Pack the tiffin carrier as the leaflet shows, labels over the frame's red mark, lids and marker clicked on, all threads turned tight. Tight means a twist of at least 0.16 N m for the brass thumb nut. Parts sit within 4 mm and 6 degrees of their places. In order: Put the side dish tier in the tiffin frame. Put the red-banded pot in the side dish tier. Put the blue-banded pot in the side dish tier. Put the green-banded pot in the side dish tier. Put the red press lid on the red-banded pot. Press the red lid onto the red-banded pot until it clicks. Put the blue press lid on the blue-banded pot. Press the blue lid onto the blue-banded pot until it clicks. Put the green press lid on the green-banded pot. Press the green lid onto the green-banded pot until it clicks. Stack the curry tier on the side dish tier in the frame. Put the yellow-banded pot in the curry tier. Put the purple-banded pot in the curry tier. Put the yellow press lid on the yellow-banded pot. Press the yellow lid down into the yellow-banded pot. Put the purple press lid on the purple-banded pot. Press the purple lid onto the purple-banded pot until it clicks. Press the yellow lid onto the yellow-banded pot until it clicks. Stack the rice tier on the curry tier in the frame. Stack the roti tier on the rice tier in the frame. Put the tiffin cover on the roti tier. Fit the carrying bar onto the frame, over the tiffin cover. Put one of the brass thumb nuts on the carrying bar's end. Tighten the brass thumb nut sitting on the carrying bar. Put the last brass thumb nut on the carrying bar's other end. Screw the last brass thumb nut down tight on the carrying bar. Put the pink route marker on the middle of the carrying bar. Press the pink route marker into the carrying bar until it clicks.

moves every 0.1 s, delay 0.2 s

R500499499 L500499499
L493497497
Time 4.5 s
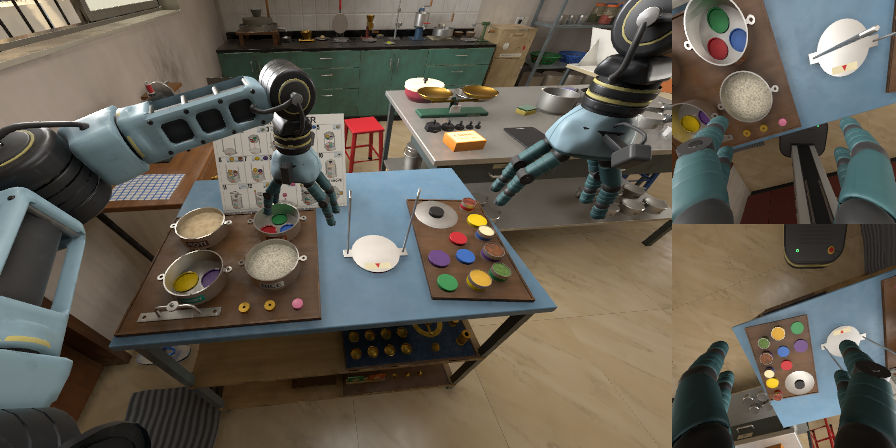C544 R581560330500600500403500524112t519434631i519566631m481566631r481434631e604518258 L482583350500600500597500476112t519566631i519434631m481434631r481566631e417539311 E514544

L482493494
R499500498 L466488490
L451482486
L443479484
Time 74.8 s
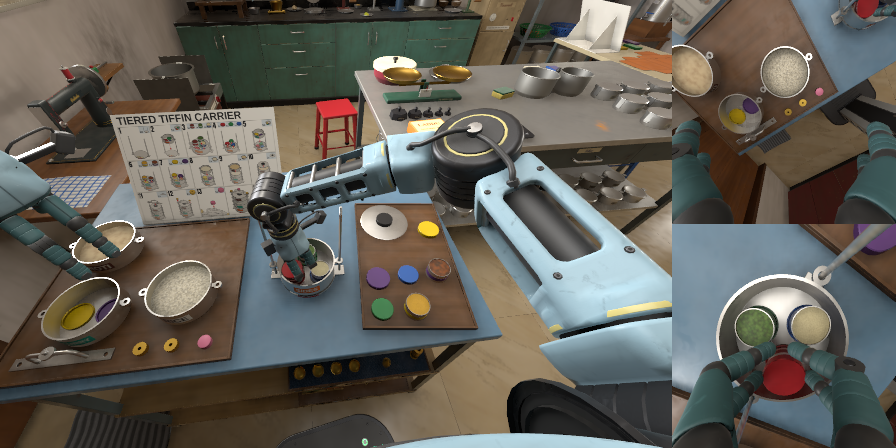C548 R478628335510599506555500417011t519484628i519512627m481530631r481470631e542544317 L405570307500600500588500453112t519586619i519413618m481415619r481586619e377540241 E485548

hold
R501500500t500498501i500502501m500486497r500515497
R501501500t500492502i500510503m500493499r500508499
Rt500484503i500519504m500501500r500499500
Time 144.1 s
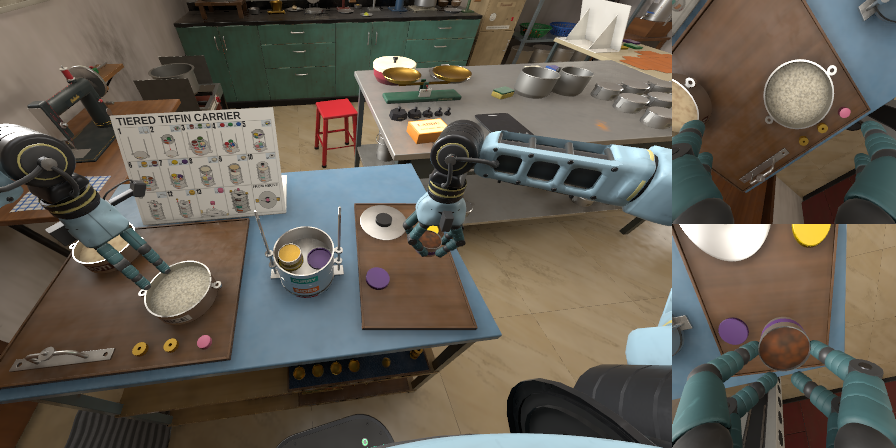C548 R547605333505599489599493486046t518470631i519532631m481515628r481485628e607544295 L403599321500600500583500445112t519582621i519416620m481416620r481584620e378546248 E485548

R448444503500532500500
R450446503500531501500
R453450502500529501500
R458462502500525501500e466477511
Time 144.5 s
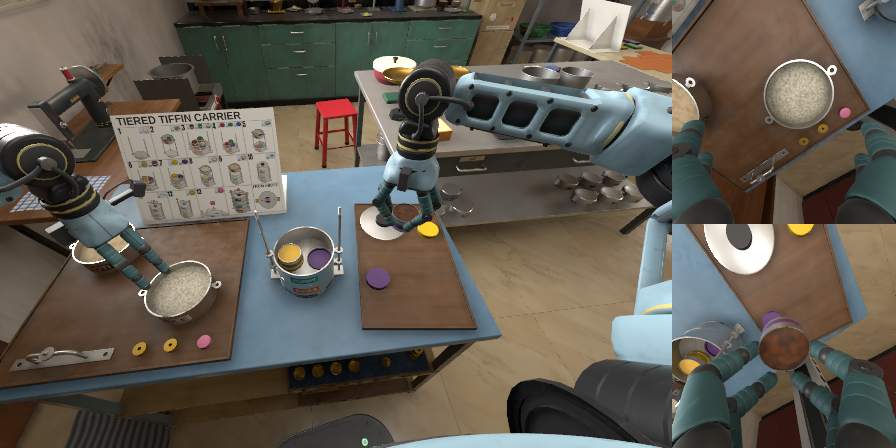C548 R529585335501599487585492448046t518470631i519532631m481515628r481485628e595535304 L403599321500600500583500445112t519582621i519416620m481416620r481584620e378546248 E485548

R461475502500521500500
R455488503501522500500
R446495503501525500500
R440500504501526501500
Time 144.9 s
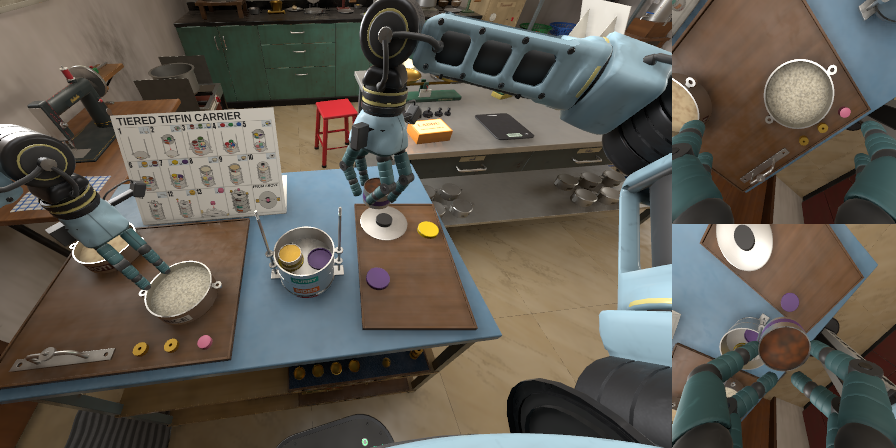C548 R513571336497599488565492424046t518470631i519532631m481515628r481485628e583527309 L403600321500600500583500445112t519582621i519416620m481416620r481584620e379546248 E485548

R442504504501526501500
R454517503501524501500
R469532501501522501500
R485551500501518501500e491515506
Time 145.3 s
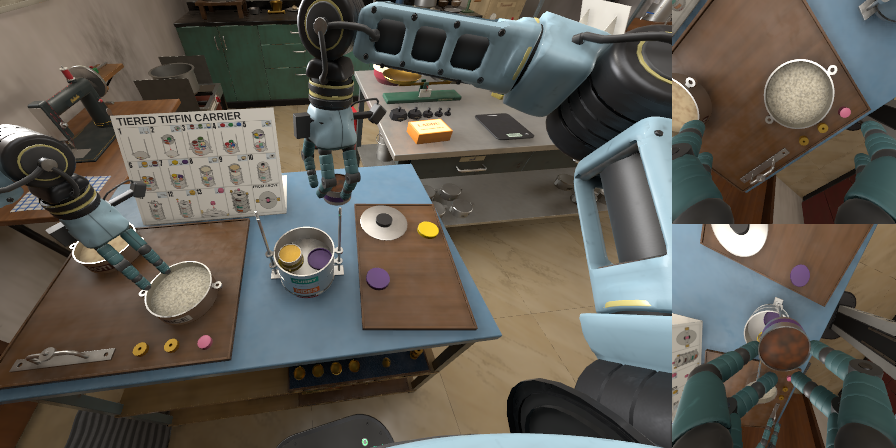C548 R496570338494599489542492410046t518470631i519532631m481515628r481485628e566524312 L404600321500600500583500445112t519582621i519416620m481416620r481584620e379546248 E485548

R496564500500514501500e499521507
R501571500500508501500e501525508
R502570500
R502559499501501501500
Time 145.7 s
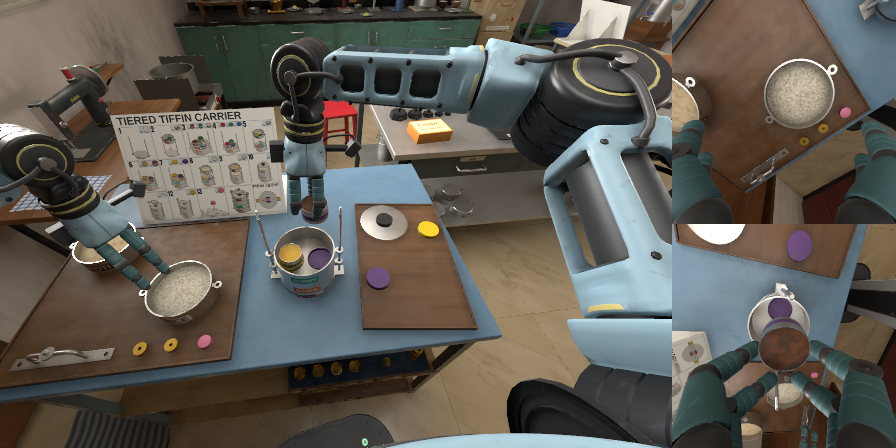C548 R485585339492599491516493402046t518470631i519532631m481515628r481485628e561528315 L404599321500600500583500445112t519582621i519416620m481416620r481584620e379546248 E485548

R502544498
R503525498
hold
R502503499
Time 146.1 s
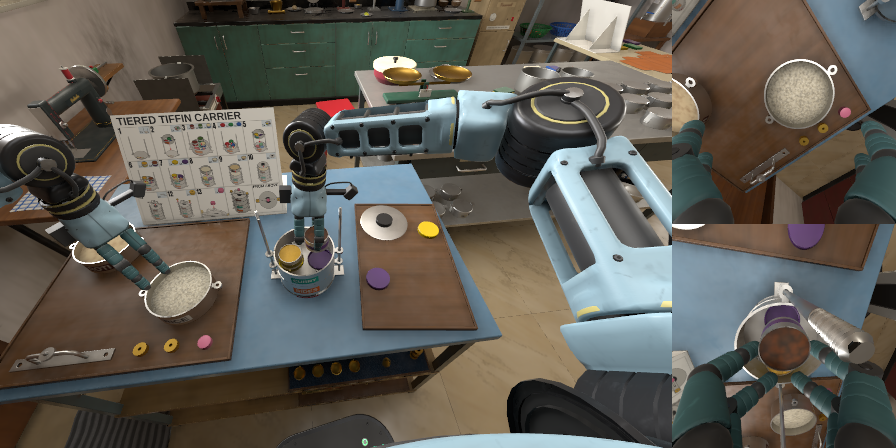C548 R485605339491599491513492401046t518470631i519532631m481515628r481485628e560536317 L404600321500600500583500445112t519582621i519416620m481416620r481584620e379546248 E485548

hold
hold
hold
hold
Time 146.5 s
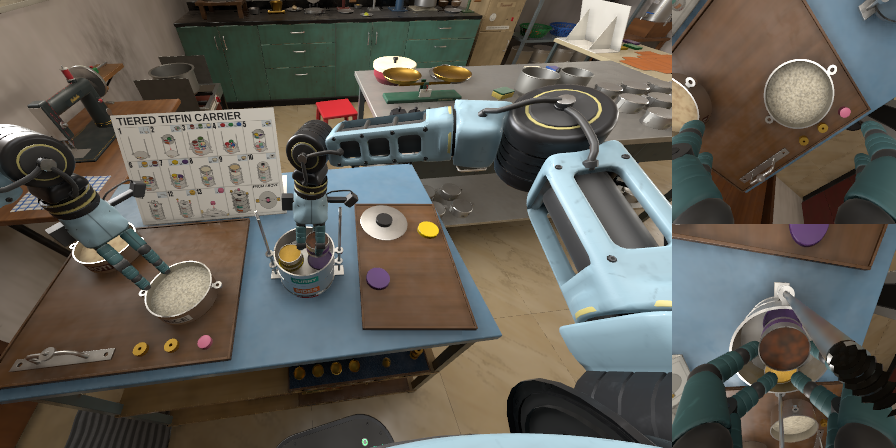C548 R485610339491599492513493401046t518470631i519532631m481515628r481485628e561538317 L404600321500600500583500445112t519582621i519416620m481416620r481584620e379546248 E485548

hold
R502499499
hold
R502499499
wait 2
R502509499
R503519498
R503523498
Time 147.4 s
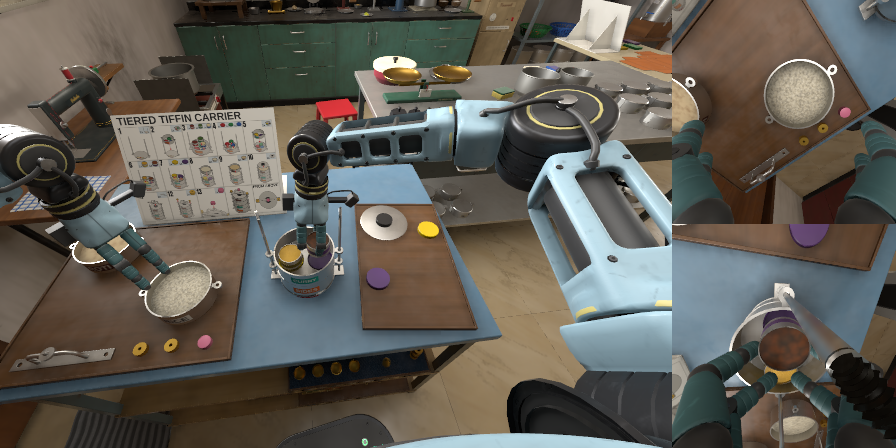C548 R485610339491599492513493401046t518470631i519532631m481515628r481485628e561538317 L404600321500600500583500445112t519582621i519416620m481416620r481584620e379546248 E485548

R502521498
R502516499
R502512498
hold
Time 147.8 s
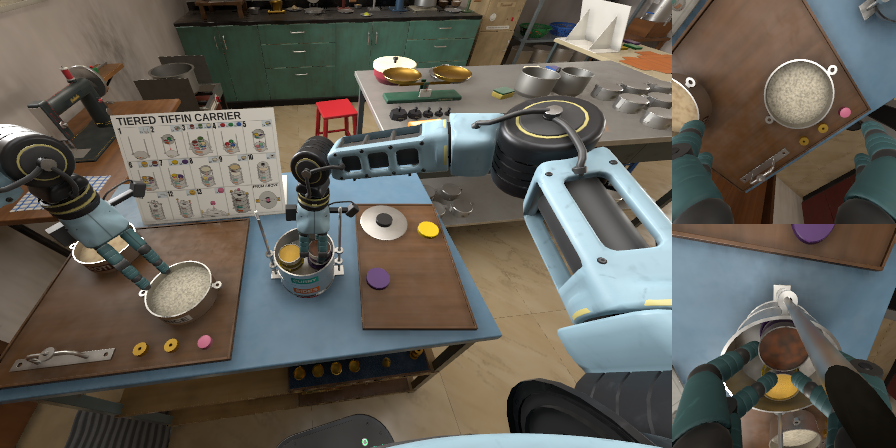C548 R486617338491599492513493401046t518470631i519532631m481515628r481485628e561541318 L404600321500600500583500445112t519582621i519416620m481416620r481584620e379546248 E485548

R501502499
hold
hold
hold
R501500499t500509499i500486498
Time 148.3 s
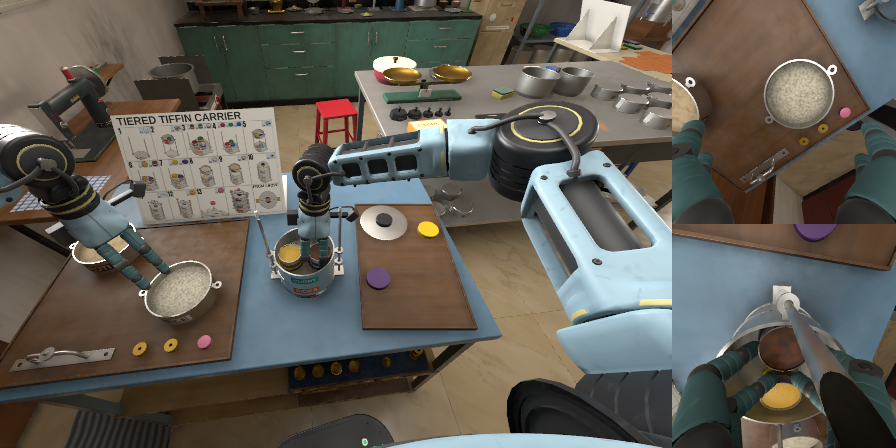C548 R486620338491599492513493401046t518470631i519532631m481515628r481485628e560542318 L404600321500600500583500445112t519582621i519416620m481416620r481584620e379546248 E485548

Rt500503500i500495500
Rt500499500i500501500m500501500r500499500
Rt500497500i500503500m500503500r500497500
Rt500495500i500505500m500506501r500494501
Rt500492500i500507500m500516503r500483503
Rt500496500i500504500m500516503r500483503
Rt500499500i500499500m500514502r500486502
R500490500t500501500r500492501
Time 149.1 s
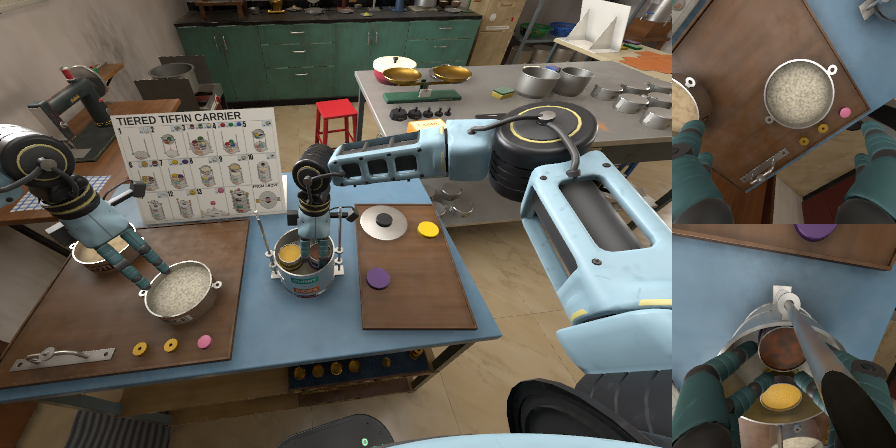C548 R486620338491599492513493401057t518464631i519537631m481522629r481479629e560542318 L404600321500600500583500445112t519582621i519416620m481416620r481584620e379546248 E485548

R500475502
R500455502m500502500
R500440502
R500429501m500501500r500499500
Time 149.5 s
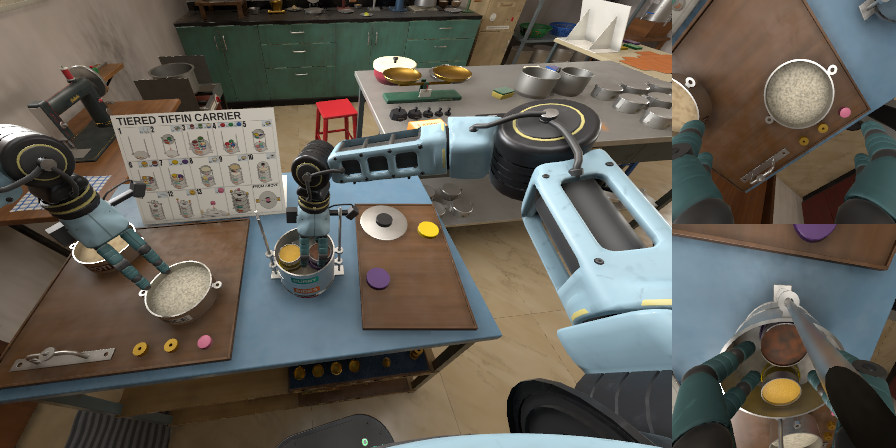C548 R486617339491599492513493401058t518463631i519537631m481535631r481465631e561541318 L404600321500600500583500445112t519582621i519416620m481416620r481584620e379546248 E485548

R500424500t500498500i500502500m500503500r500497500
R504426500t500496500i500505500m500505500r500495500e500470491
R510432502m500505500e501473491
R524448508500500499500
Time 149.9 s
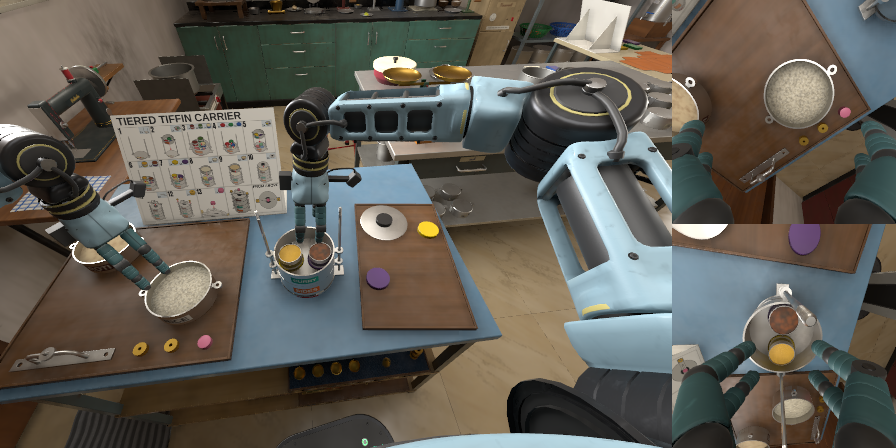C548 R486594340490599493513494401058t518463631i519537631m481536631r481464631e562532316 L404600321500600500583500445112t519582621i519416620m481416620r481584620e379546248 E485548

R539465514r500498500
R554483519501500499500
R563496523501500498500
R559504522
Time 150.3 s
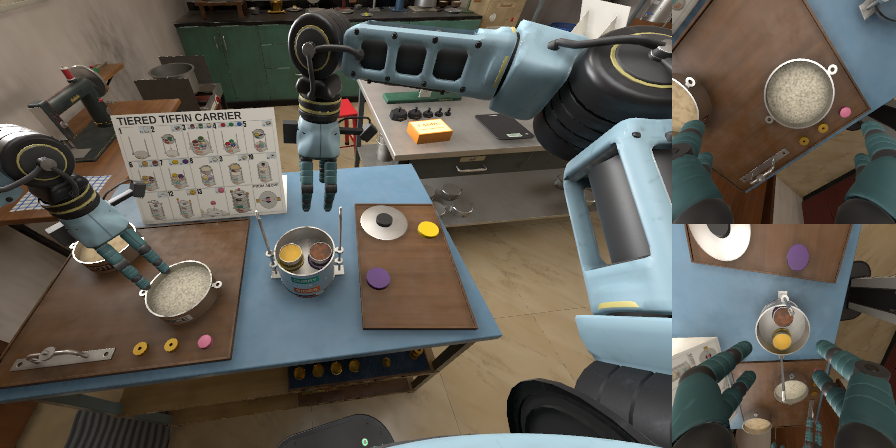C548 R492574342491599493513494401065t518459631i519541631m481541631r481460631e567524313 L404600321500600500583500445112t519582621i519416620m481416620r481584620e379546248 E485548

R550508518501500498500
R542518516
R540529516502501498500
R543541518e522516495
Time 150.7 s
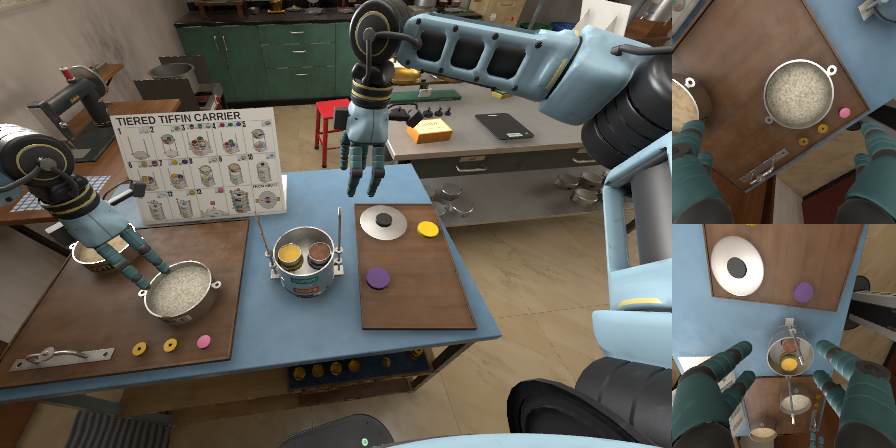C548 R510574349491599494513495401066t518459631i519541631m481541631r481459631e579527310 L403599321500600500583500445112t519582621i519416620m481416620r481584620e378546248 E485548

R548548519502501498500
R551552520
R552554521502500498500
R552554521502500498500
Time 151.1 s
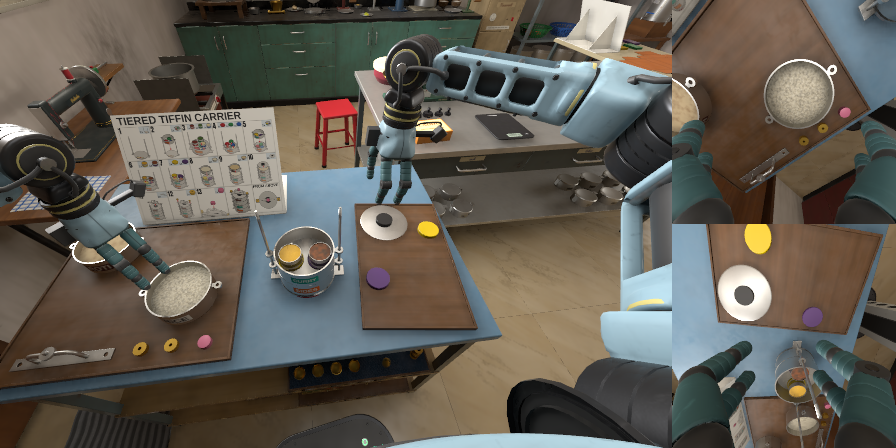C548 R527587356493600495512496401066t518459631i519541631m481541631r481459631e588532308 L403600321500600500583500445112t519582621i519416620m481416620r481584620e379546248 E485548

R552553521503500498500
R551552521
R548549520503500498500
R540541516
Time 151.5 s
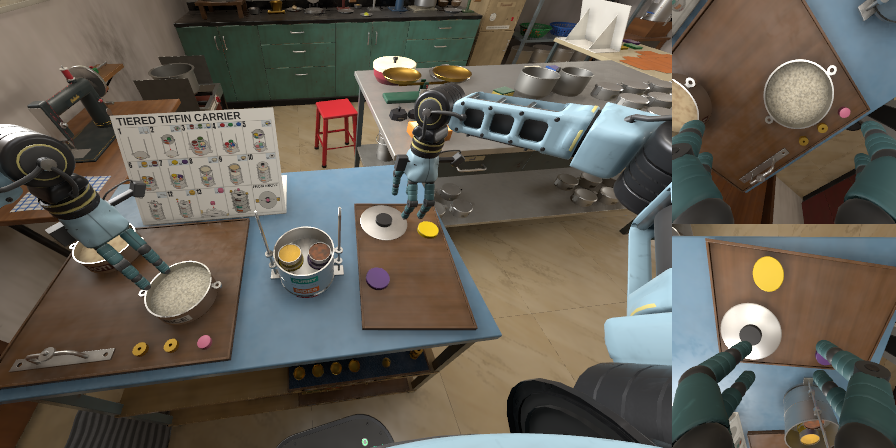C548 R545606364495600497512497401066t518459631i519541631m481541631r481459631e594540305 L403599321500600500583500445112t519582621i519416620m481416620r481584620e378546248 E485548

R531531512
R519518507
hold
R502502500
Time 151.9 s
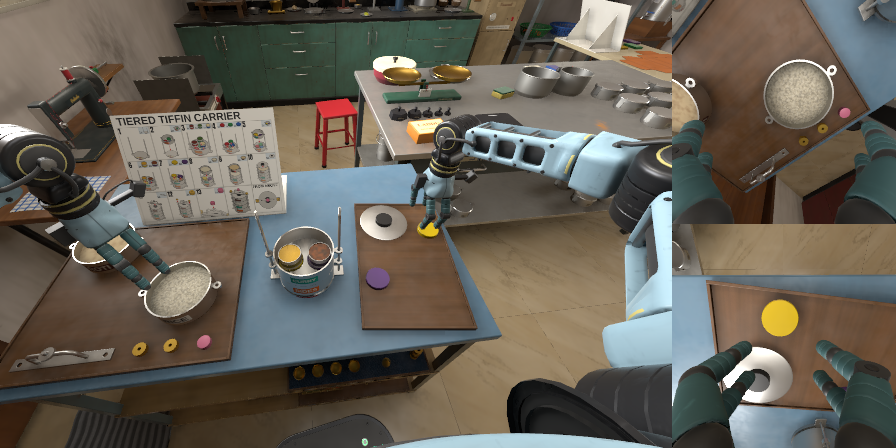C548 R559621370496600498512499401066t518459631i519541631m481541631r481459631e596547305 L403599321500600500583500445112t519582621i519416620m481416620r481584620e378546248 E485548

hold
hold
R500499499
hold
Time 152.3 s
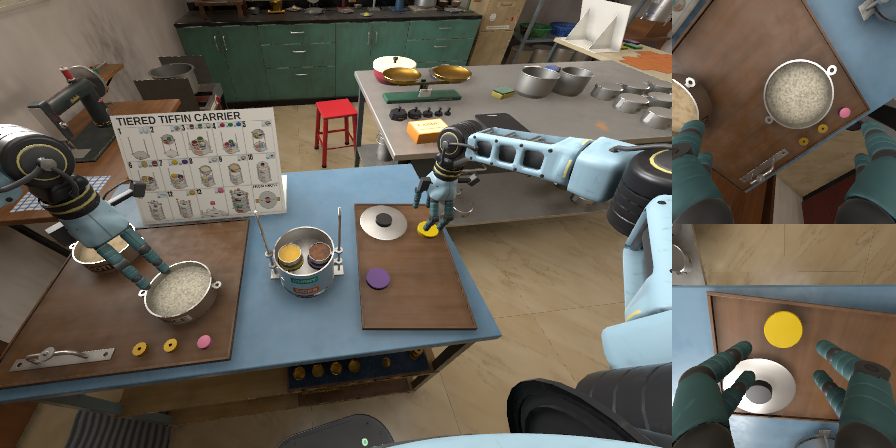C548 R562624371496600499512500401066t518459631i519541631m481541631r481459631e596548305 L403599321500600500583500445112t519582621i519416620m481416620r481584620e378546248 E485548

hold
hold
hold
R499499499
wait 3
R499513498
R499525499e493507504
R499533499e491509507
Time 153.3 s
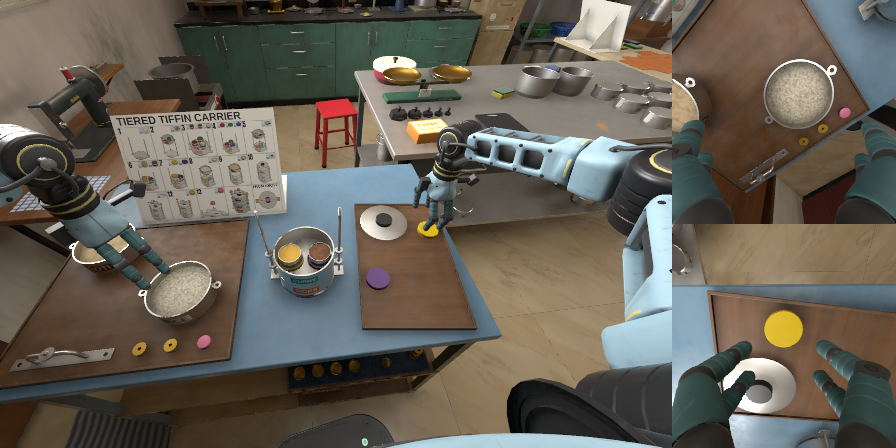C548 R561623371496600499512500401066t518459631i519541631m481541631r481459631e596548305 L403599321500600500583500445112t519582621i519416620m481416620r481584620e378546248 E485548

R499531499
R500524499
R500516499
R501508499
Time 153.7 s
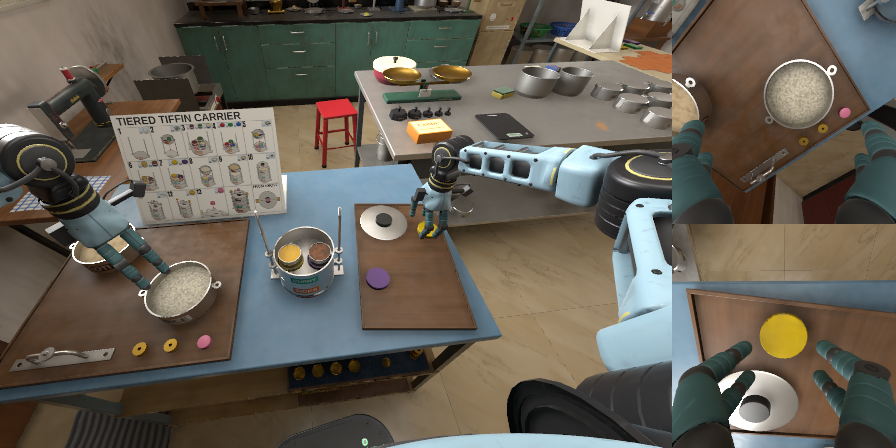C548 R561633371496600499512499401066t518459631i519541631m481541631r481459631e594550307 L403600321500600500583500445112t519582621i519416620m481416620r481584620e378546248 E485548

hold
hold
hold
hold
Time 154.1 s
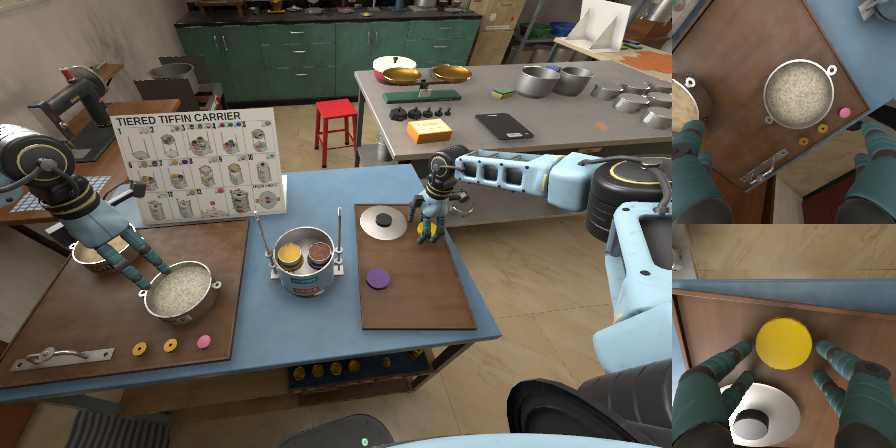C548 R561638371496600499512500401066t518459631i519541631m481541631r481459631e593552307 L403600321500600500583500445112t519582621i519416620m481416620r481584620e378546248 E485548

hold
hold
R501500499i500500499
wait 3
R500501499t500512500i500488500m500488500r500512500
Ri500487500
R500501498500501500500t500512500i500487501m500488500r500512500
Rt500501500i500498500m500499500r500501500
Rt500505499i500493499m500496499r500504499
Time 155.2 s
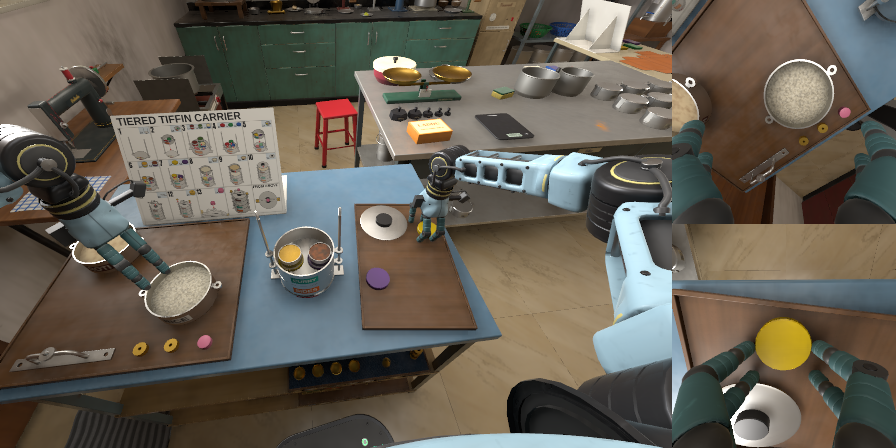C548 R561638372496600500512500401054t518464631i519534631m481533631r481466631e593552307 L403600321500600500583500445112t519582621i519416620m481416620r481584620e379546248 E485548

Rt500509499i500487498m500491498r500509498
Rt500511498i500486497m500489497r500511497
Rt500514498i500483497m500489497r500511497
R500499499t500514498m500492498r500508498
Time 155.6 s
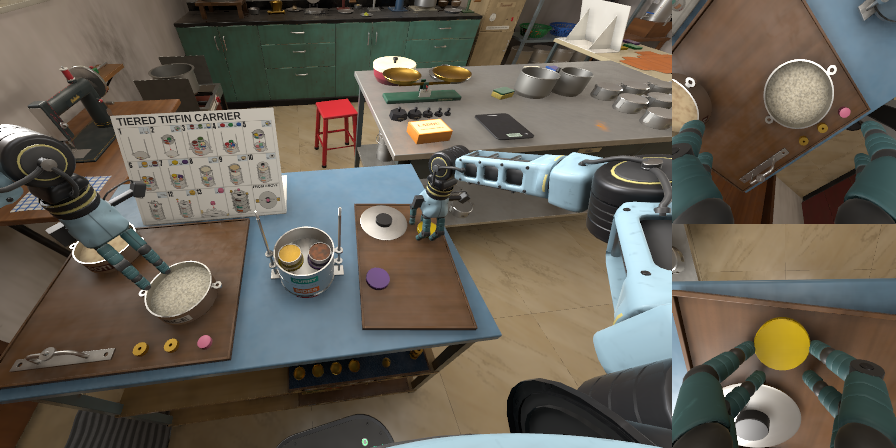C548 R561638371497600500511500401053t518464631i519533631m481527630r481473630e593552307 L403600321500600500583500445112t519582621i519416620m481416620r481584620e378546248 E485548

R500495499i500482497
R500491499
R500488499
R500490498
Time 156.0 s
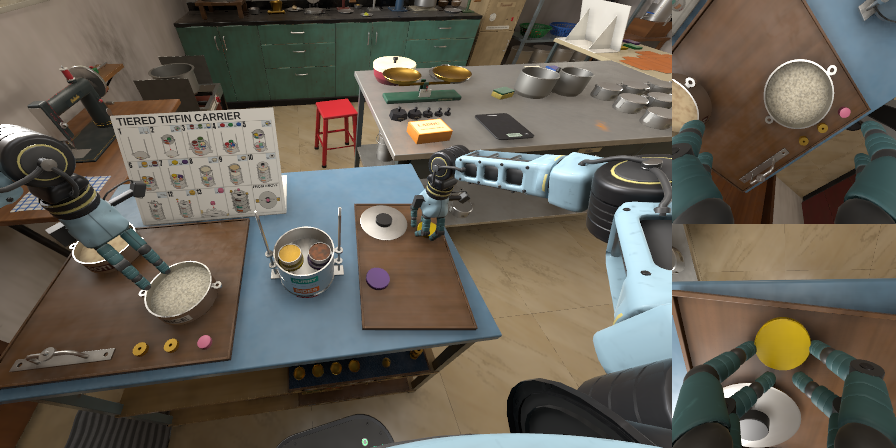C548 R561637371497600500511500401052t518465631i519533631m481516628r481484628e593552307 L403600321500600500583500445112t519582621i519416620m481416620r481584620e378546248 E485548

hold
hold
hold
R499487499500493500500
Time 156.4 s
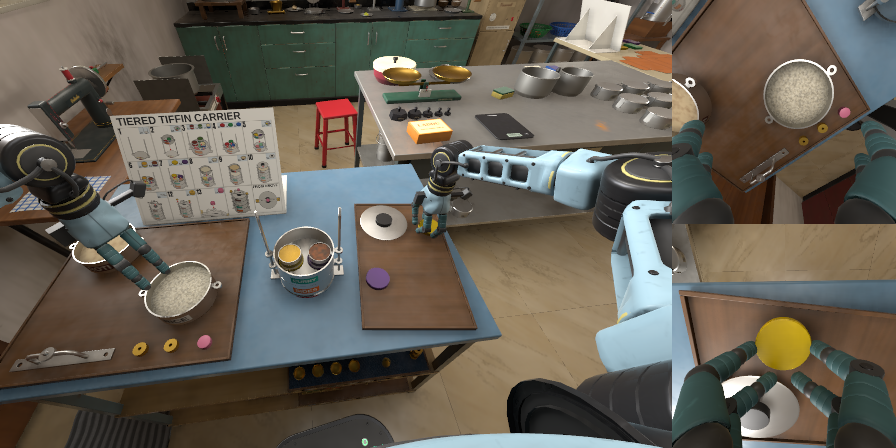C548 R561634371496600500511500401052t518466631i519534631m481515628r481484628e594551307 L403600321500600500583500445112t519582621i519416620m481416620r481584620e378546248 E485548

R496474498500486500500
R488463495499476500500
R480458491499468500500
R472458487498462500500
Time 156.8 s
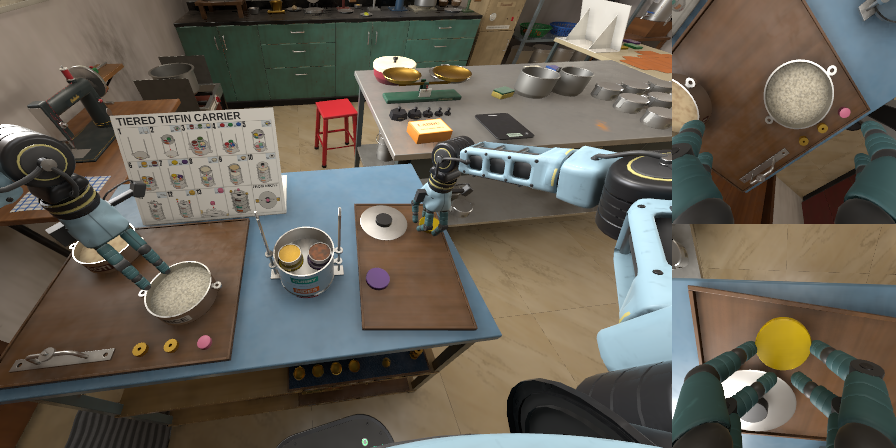C548 R561631371497600499518500402052t518466631i519534631m481515628r481485628e595550306 L403600321500600500583500445112t519582621i519416620m481416620r481584620e378546248 E485548

R467460485498460500500
R464461484498459500500
R464462484498459500500e487484506
R464462484498459500500
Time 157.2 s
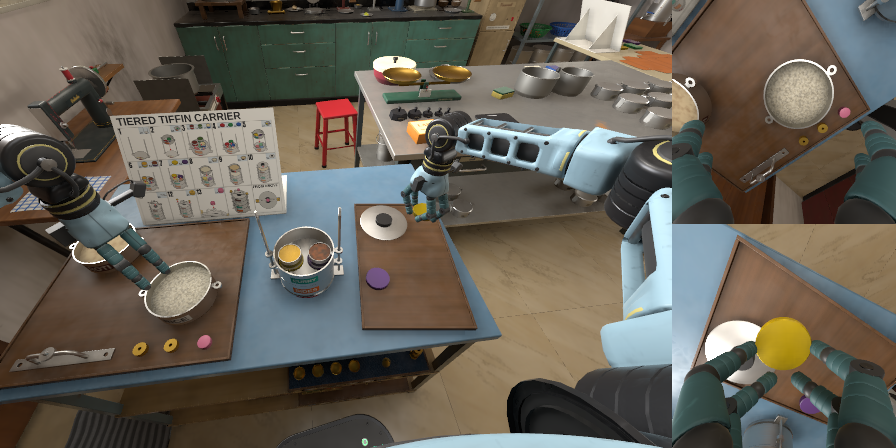C548 R552617368497600497557499418052t518466631i519534631m481515628r481485628e594545306 L403600321500600500583500445112t519582621i519416620m481416620r481584620e378546248 E485548

R464462484499459500500
R464462484499460499500
R464462485499460499500
R464462484498460499500
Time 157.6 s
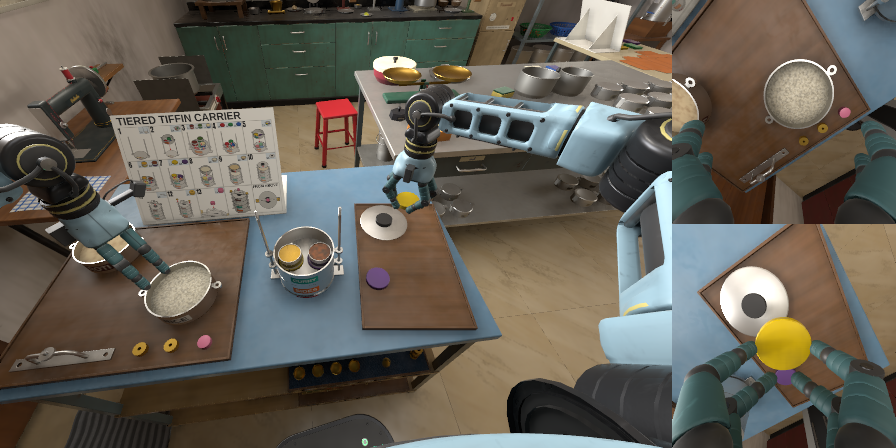C548 R540603362500600495589498455052t518466631i519534631m481515628r481485628e590539308 L403599321500600500583500445112t519582621i519416620m481416620r481584620e378546248 E485548

R464462484498460499500
R464462484499460499500
R465463484500460499500e474482505
R466464484499461499500
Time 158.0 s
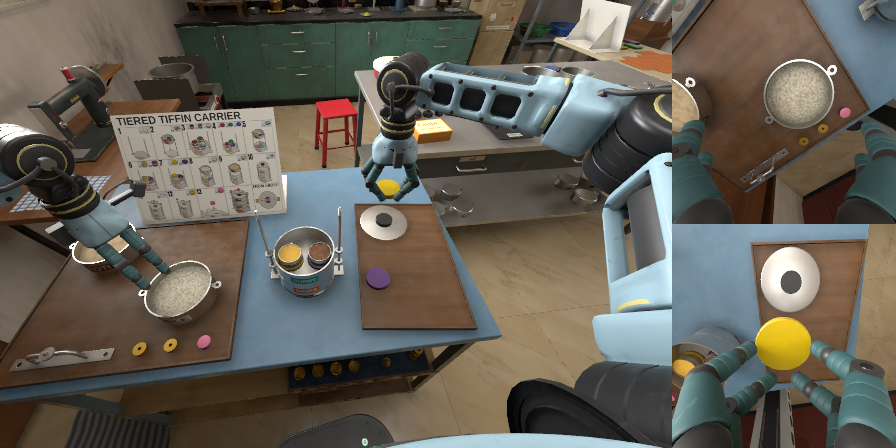C548 R529591358504600494600496497052t518466631i519534631m481515628r481485628e583534311 L403599321500600500583500445112t519582621i519416620m481416620r481584620e379546248 E485548

R467466485499463499500
R466476485499465499500
R463487484500466500500
R459495481500465500500
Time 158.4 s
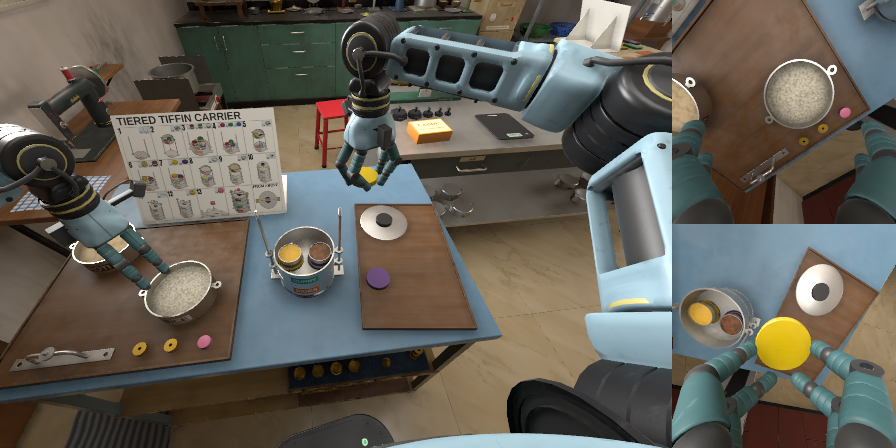C548 R515577352508600497587495549052t518466631i519534631m481515628r481485628e574528312 L404599321500600500583500445112t519582621i519416620m481416620r481584620e379546248 E485548

R455498480500463500500
R452499478501461499500
R451498478501460499500
R453498479501461499500
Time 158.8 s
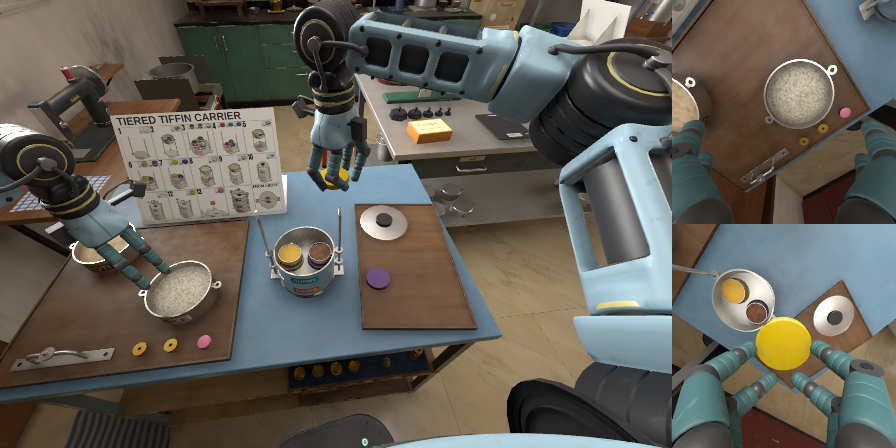C548 R501574347510600500559494581052t518466631i519534631m481515628r481485628e564527314 L403599321500600500583500445112t519582621i519416620m481416620r481584620e379546248 E485548

R457499480500463500500e466498498
R468510485500467500500
R480524490501472501500
R491544495501482501500
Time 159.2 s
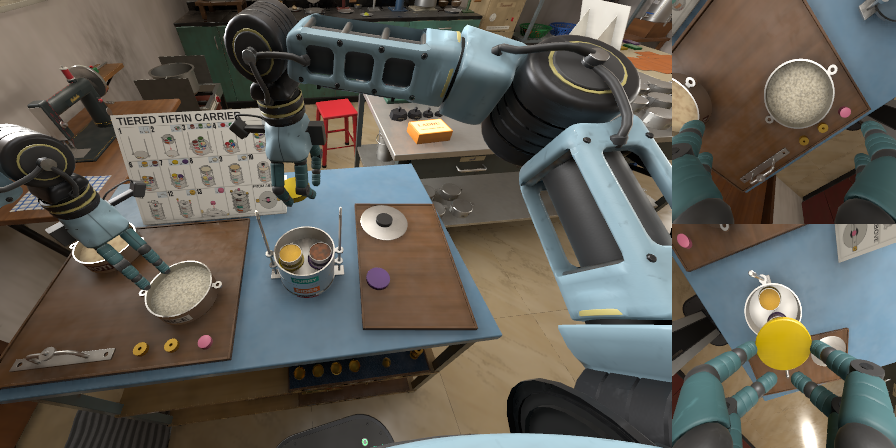C548 R484573340510599506514493599052t518466631i519534631m481515628r481485628e551526314 L404600321500600500583500445112t519582621i519416620m481416620r481584620e379546248 E485548

R498558498
R501566499
R502565499
R502553499
